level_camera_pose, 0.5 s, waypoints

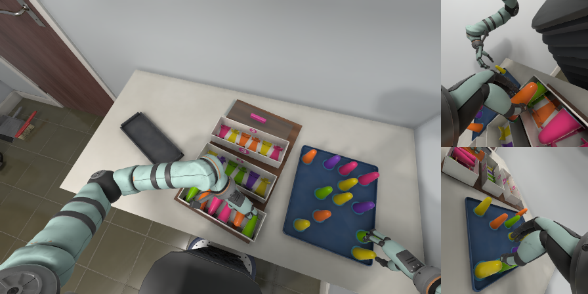R 384 633 -20, -1 100 9, -33 -9 94, 38, tips 13 14 105, 17 65 105, 4 65 105. L 35 641 82, 9 99 -9, -86 12 49, 23, tips 13 -21 104, 18 -56 105, 3 -57 105. Base. Camera 760, -4 91 42, 100 5 0
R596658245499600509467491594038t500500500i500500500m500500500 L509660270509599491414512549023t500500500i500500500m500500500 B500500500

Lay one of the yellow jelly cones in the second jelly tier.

R602662241500600500472500596038t500500499 L507662269509599494415511552008t501488497i500507498m500504499
